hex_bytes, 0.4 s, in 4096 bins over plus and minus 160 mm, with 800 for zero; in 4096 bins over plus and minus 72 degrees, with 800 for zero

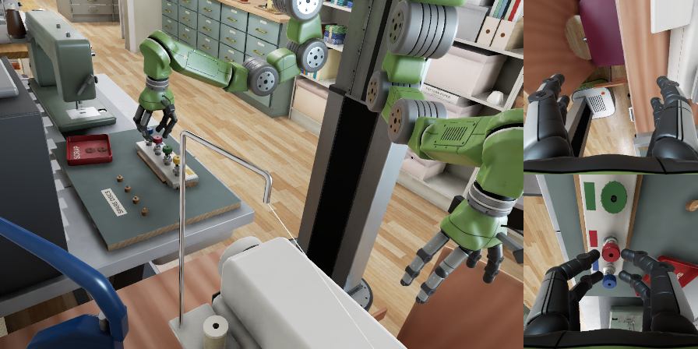R -256 520 1031, -9 99 11, -76 0 -65, 29, tips 19 -22 147, 18 22 147, -18 20 146, -18 -20 146. L 366 443 458, 0 100 0, -93 0 -38, 126, tips 18 74 147, 18 -74 147, -18 -74 147, -18 74 147. Base. Camera 625, 6 52 85, 99 -12 0

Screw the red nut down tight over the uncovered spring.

8468A07F774B8012D3C5C8008008008008008008008127FF8007EF80B800800800800800800000800800800800800800800800800800800800800800800
